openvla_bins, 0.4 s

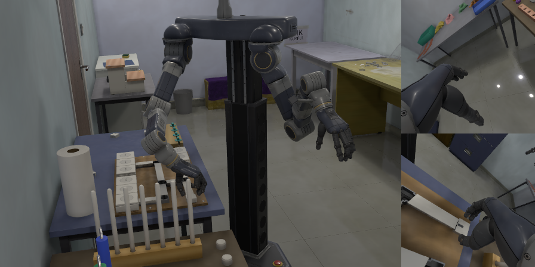R -36 209 1623, 6 94 32, 99 -10 12, 42, tips 15 19 125, 24 75 126, 6 75 125, -10 40 66, -21 39 60. L 419 59 1466, 6 94 32, -42 -27 87, 96, tips 15 12 123, 21 -106 124, 4 -106 125, -13 -107 122, -28 -104 102. Base. Camera 772, -6 -94 -33

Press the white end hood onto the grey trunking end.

108 131 126 128 128 128 110 128 128 128 128 128 128 128 128 128 128 128 128 128 128 128 128 128 128 128 128 128 255 128 128 128 128 128 128 128 128 128 128 128 128 128 128 128 128 128 128
